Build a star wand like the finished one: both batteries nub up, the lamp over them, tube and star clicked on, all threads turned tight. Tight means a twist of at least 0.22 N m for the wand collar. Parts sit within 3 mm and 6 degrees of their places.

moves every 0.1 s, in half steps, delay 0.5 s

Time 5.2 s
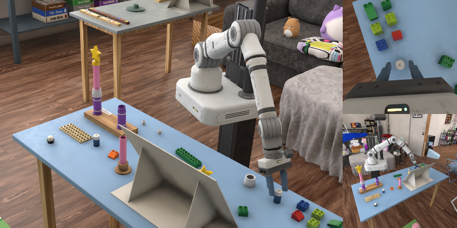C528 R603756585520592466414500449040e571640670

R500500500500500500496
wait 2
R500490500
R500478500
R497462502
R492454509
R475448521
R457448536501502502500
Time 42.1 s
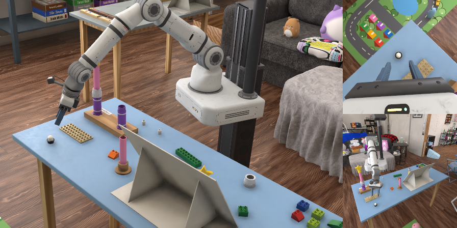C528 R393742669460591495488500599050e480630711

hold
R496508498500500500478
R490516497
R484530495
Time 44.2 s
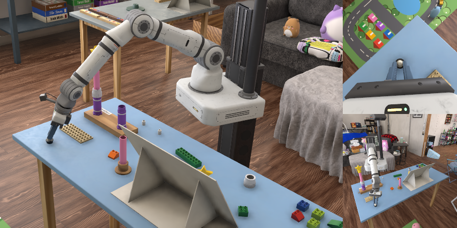C528 R385758666459591495487500599007e471646707

R500498500500500500515
hold
hold
hold
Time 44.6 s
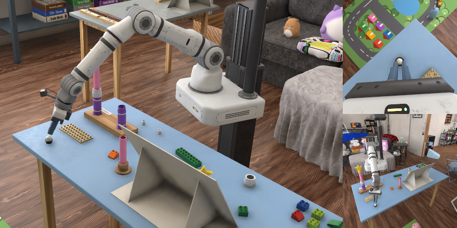C528 R386754667459591495487500599015e472643708

R500502500
R497506500
R497512500
R494516499
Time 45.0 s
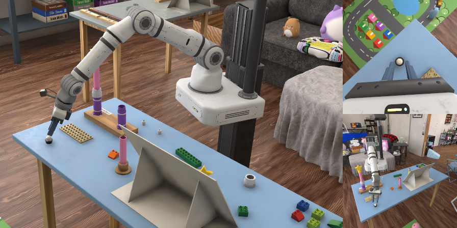C528 R386754667459591495487500599032e472643708

R494518499
R494518499
R494518499
R494516499
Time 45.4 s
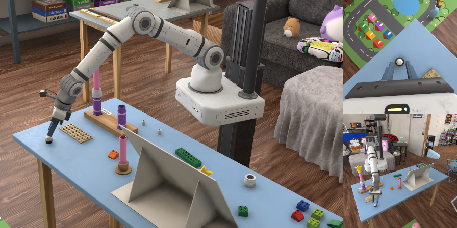C528 R385755667459591495487500599032e471644707

R496512498
R499508498
hold
hold
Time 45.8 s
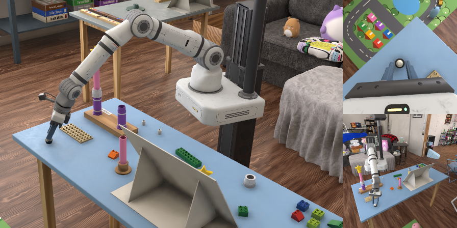C528 R384759666459591495487500599032e470647707

R500500500500500500485
hold
hold
hold
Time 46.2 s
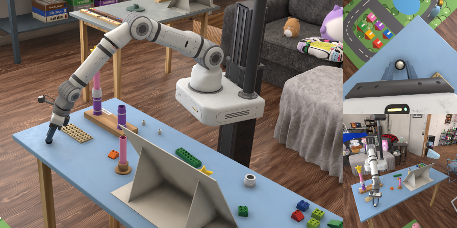C528 R384761666459591495487500599032e469648706

hold
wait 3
R501498502500500500497
hold
hold
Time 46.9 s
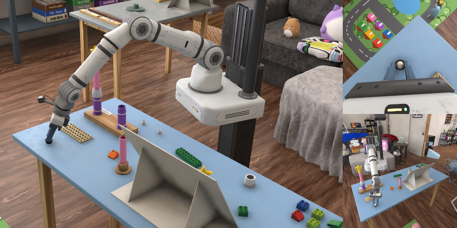C528 R384761666459591495487500599020e469649706

R500500500
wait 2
R500492500
R500480500
R504464502
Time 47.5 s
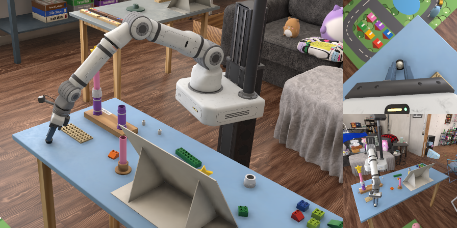C528 R384761666459591495487500599019e469648706

R510452503
R527442510499502498500
R549436516
R572436524500504500500
R586438529
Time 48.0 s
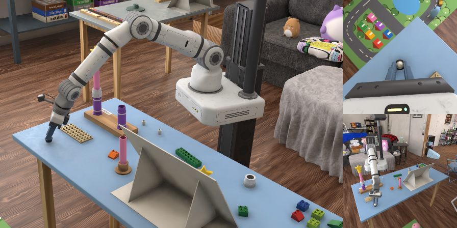C528 R384758666459591495487500599019e470647706

R595444532500504500500
R599448534502506499500
R602450534502506499500
R605452535500506500500
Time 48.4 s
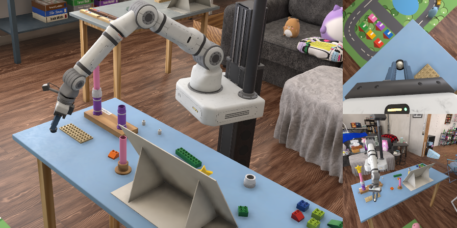C528 R393745669460591495489500599019e478633710

R604454537500506500500
R606456536499506498500
R607458533500506497500
R608460535
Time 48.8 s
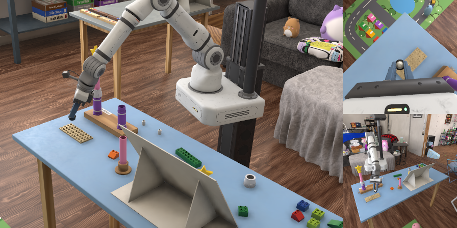C528 R410735675459591497492500600019e488620714

R607464533
R605468535500502500500
R598474532
R590484528502500499500
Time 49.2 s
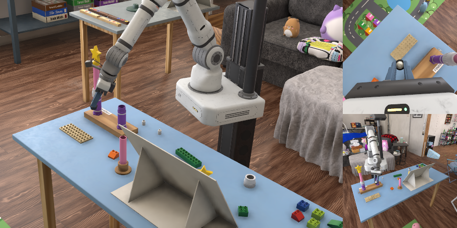C528 R434725683459591498496501600019e509604723

R571502522502498499500
R549520516
R525530507
R507530502
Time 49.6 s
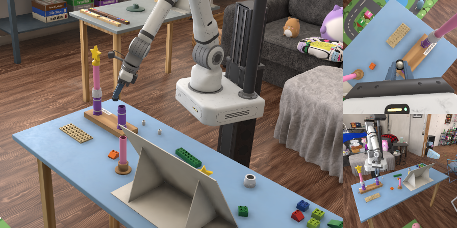C528 R455718690459591499497500600019e525596733

R499522498499500498500
R497514500
hold
R500502500
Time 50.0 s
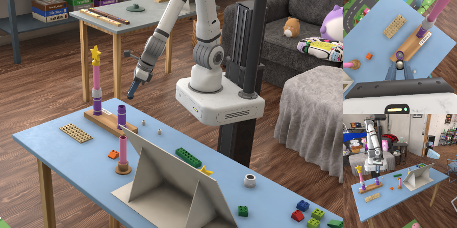C528 R466720694459591499496500600019e531594737

hold
hold
R493502500
R484504499
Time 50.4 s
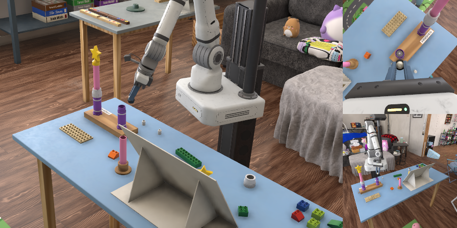C528 R466724694460592498496500600019e528595734

R477506499
R473506500
R470506500
R470506500
R474506499501500502500
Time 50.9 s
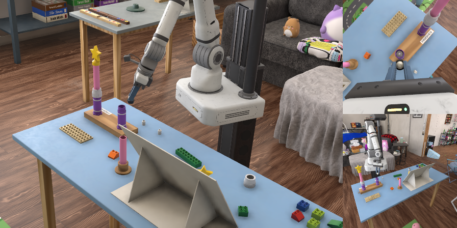C528 R465725694460592498496500600019e527596733

R483506500
R491506502
R496504501
hold
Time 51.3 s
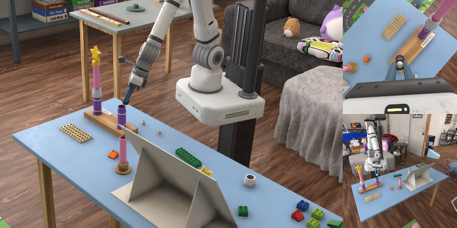C528 R460726694460592498496500600019e524597732

hold
R500500500
hold
hold
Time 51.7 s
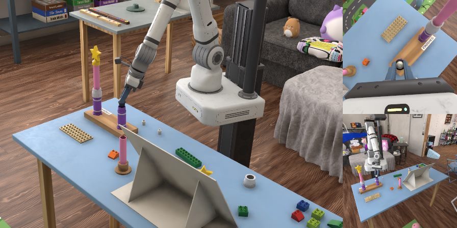C528 R456727694460591499496500600019e521598730

R500504500
R500508500
R500512500
R500512500
R500510500
R500510500
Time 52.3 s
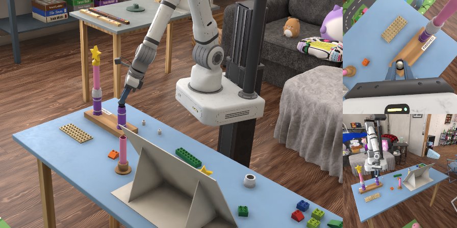C528 R456728694459591499496500600019e520598730

R500510500
R500510500
R500510500
R500510500
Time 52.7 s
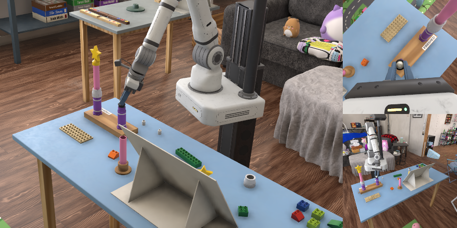C528 R456730694460591499496500600019e519599729

R500500500
hold
hold
hold
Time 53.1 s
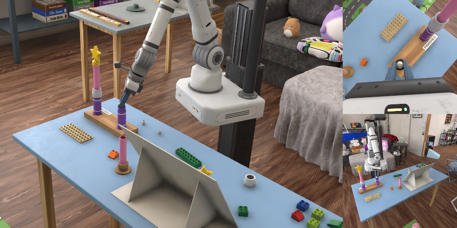C528 R456732693460591499496500600019e518599727

hold
hold
R501500502500500500515
hold
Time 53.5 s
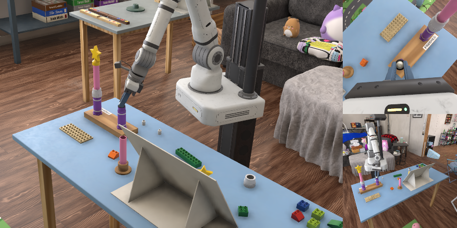C528 R456732693459591499496500600019e518599727

hold
hold
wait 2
R502496499
R504488499
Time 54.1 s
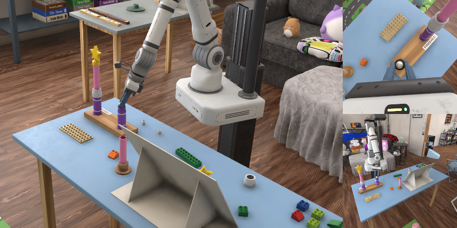C528 R456732694460591499496500600034e518599727

R512480499500500500536
R519470496499498498500
R531466487499494498500
R548468474499488496500
R569476462499484496500
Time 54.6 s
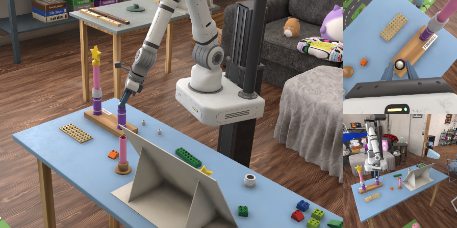C528 R457731693460591499496500600034e518599728

R583484451500480493500
R594492446500476493500
R598498440500474490500
R601504438500472490500
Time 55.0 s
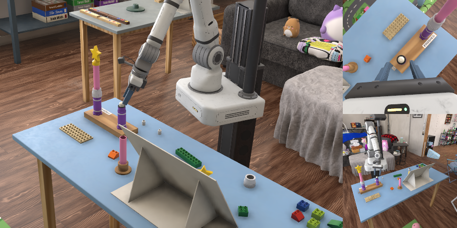C528 R461725692460592497494500600059e523597731

R602508440500472490500
R604510438502472489500
R604510438502472489500
R604512438503472488500
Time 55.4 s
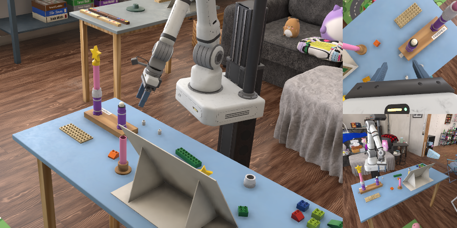C528 R481722681466594491477501597070e534594733

R602514440503472488500
R602514440503472488500
R602514440504474489500
R602512440506476491500
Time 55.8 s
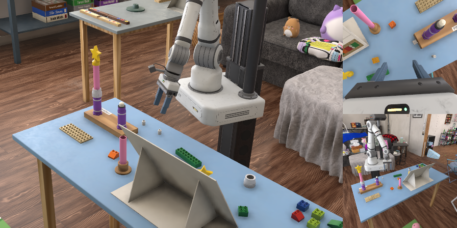C528 R501724669474596486458502591070e538595730

R602512440507476490500
R603512441507478490500
R601512441507478490500
R601512441507480492500
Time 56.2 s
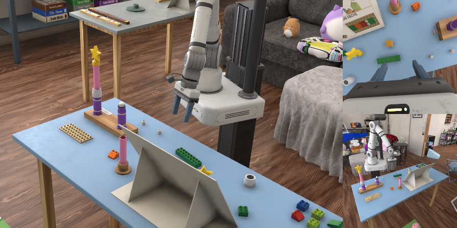C528 R519726658483597485444503583070e540596725

R601514441507482492500
R602516442508484494500
R600516444508484494500
R598518445508484494500
